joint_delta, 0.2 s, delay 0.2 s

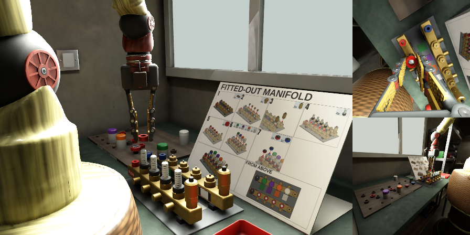R joints -48 -9 35 119 1 34 151, 279 280 1007, 0 1 -100, 97 -23 0, 24. Torso joints 266. Base. Camera 104 -442 1215, 34 91 -22, 93 -36 -3

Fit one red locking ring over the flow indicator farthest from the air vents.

R509495513519496480489497 B500500500
